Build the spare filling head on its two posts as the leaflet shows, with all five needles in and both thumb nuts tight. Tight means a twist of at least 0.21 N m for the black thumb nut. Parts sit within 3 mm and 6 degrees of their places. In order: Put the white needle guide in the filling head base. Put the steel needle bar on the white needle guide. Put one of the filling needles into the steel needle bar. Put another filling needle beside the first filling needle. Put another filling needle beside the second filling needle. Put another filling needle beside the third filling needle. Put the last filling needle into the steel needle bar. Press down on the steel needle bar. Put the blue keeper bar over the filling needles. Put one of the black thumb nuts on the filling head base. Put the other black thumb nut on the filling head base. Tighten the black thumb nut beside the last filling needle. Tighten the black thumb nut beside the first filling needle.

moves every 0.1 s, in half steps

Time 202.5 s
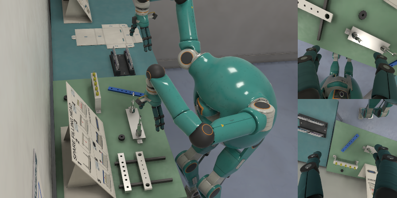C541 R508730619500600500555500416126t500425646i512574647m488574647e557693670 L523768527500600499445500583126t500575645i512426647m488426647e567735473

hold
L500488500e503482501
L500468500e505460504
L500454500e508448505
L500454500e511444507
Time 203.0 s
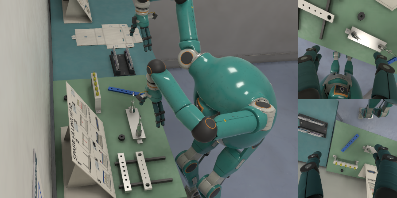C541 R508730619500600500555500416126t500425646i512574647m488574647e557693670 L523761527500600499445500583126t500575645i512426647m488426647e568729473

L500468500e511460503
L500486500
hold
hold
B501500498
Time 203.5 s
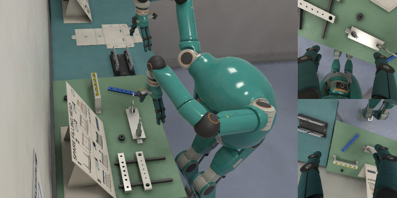C541 R508730619500600500555500416126t500425646i512574647m488574647e557693670 L523758527500600500445500583126t500575645i512426647m488426647e569723474

B507499488
B516498470
B525496453
B530495444
B530495445
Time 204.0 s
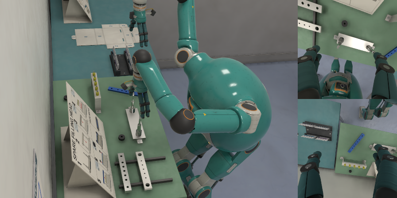C541 R504730631500600500542500409126t500425646i512574647m488574647e561693674 L506758537500600500457500590126t500575645i512426647m488426647e548723477

B525496455
B516498471
hold
hold
hold
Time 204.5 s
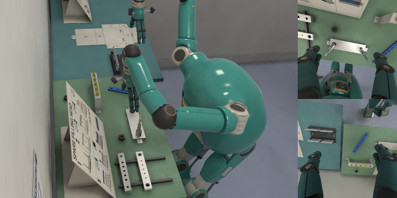C541 R504730636500600500535500406126t500425646i512574647m488574647e563693676 L499758543500600499464500593126t500575645i512426647m488426647e532723481

hold
L497502499
hold
hold
Rt500502500i500498500m500498500 L505502485500492500500t500497500i500503500m500503500e510492482
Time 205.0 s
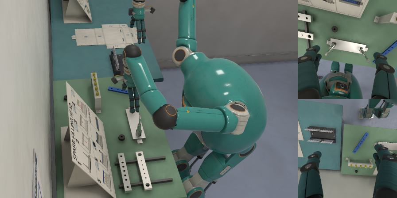C541 R504730636500600500535500406126t500425646i512574647m488574647e563693676 L499758543500600500463500593126t500575645i512426647m488426647e533723481

Rt500511500i500489500m500489500 L511506468500482500500t500489500i500511500m500511500e523476465
Rt500512500i500488500m500488500 L516510453500472500500t500488500i500512500m500512500e533470451
Rt500511499i500489499m500489499 L519512444500466500500t500489500i500511500m500511500e537480445
Rt500508499i500490499m500490499 L521512438500462500500t500492500i500511500m500511500e537492442
Rt500506500i500489500m500489500 L520512436500462500500t500494500i500511500m500511500e535500446
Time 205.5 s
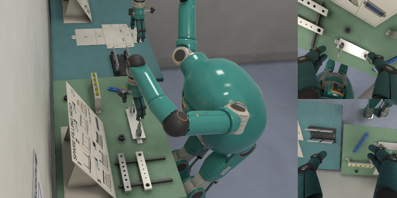C541 R504730636500600500535500406100t500440645i512557646m488557646e563693676 L503761529499600500438500578100t500560646i512443647m488443647e541718468

Rt500506500i500488500m500488500 L520512436499464498500t500495500i500511500m500511500e534504449
Rt500506500i500487500m500487500 L519512439500464500500t500494500i500511500m500511500e539504448
Rt500507500i500488500m500488500 L519514439500462500500t500493500i500511500m500511500
Rt500508500i500488500m500488500 L520514436499462498500t500492500i500511500m500511500
Rt500508500i500488500m500488500 L520512436501464497500t500492500i500511500m500511500
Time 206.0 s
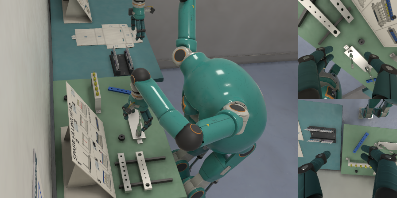C541 R504730636500600500535500406072t500450646i512540647m488540647e563693676 L509765511500600499415500552075t500550646i512459647m488459647e551720454

Rt500509500i500488500m500488500 L521512438502464499500t500491500i500512500m500512500
Rt500509500i500488500m500488500 L521512438500464500500t500491500i500505500m500505500
Rt500509500i500488500m500488500 L521512438500464500500t500491500i500505500m500505500
Rt500511500i500488500m500488500 L519514439499464498500t500490500
Rt500512500i500495500m500495500 L518516442499462498500t500498499i500504499m500504499
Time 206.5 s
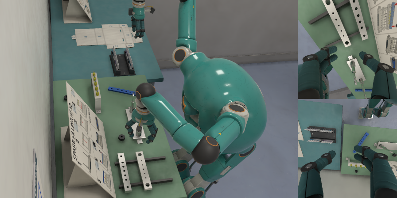C541 R504730636500600500535500406041t500464646i512523647m488523647e563693676 L514768495500600500402500520052t500537646i512468647m488468647e564722443

Rt500512500i500495500m500495500 L517518443500462500500t500488497i500512497m500512497
Rt500512500 L518518445500464500500t500498500i500501500m500501500e550500474
Rt500503499 L516522450500464500500t500488498i500506499m500506499
Rt500511496i500489497m500489497 L513526457500464500500t500500501i500495501m500495501
Rt500503500i500499500m500499500 L511530468499468498500
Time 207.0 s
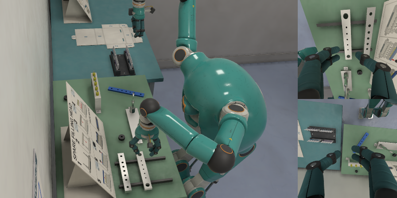C541 R504730636500600500535500406020t500478644i512516646m488516646e563693676 L518775481500600500401500486039t500529645i512473646m488473646e576724436

Rt500511498i500493498m500493498 L506530480500476500500t500504501
Rt500499502i500504501m500504501 L502532492498486501500
Rt500500501i500504501m500504501 L501530497
L500518500
L500506500
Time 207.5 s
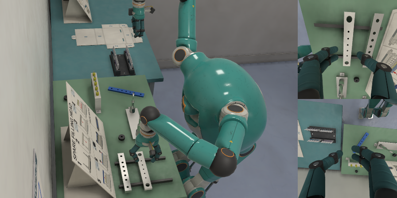C541 R504730636500600500535500406021t500480645i512519647m488519647e563693676 L519781480500600500403500478045t500532645i512470646m488470646e578726435

hold
hold
L499524498
L499548494
L500556493
L500548496
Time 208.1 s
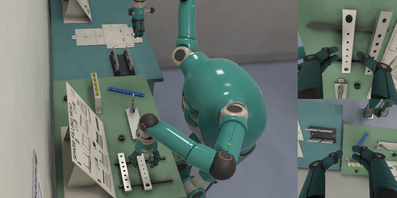C541 R504730636500600500535500406021t500480645i512519647m488519647e563693676 L519791478500600499403500478046t500532645i512470646m488470646e578729434

L500542500
L500534500
L500520500
hold
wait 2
Lt500495500i500504500m500504500
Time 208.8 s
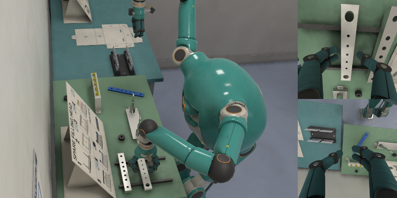C541 R504730636500600500535500406021t500480645i512519647m488519647e563693676 L519796479500600499403500478046t500532645i512470646m488470646e578732434

hold
Lt500495500i500504500m500504500
Lt500495500i500504500m500504500
Lt500495500i500504500m500504500
Lt500495500i500504500m500504500
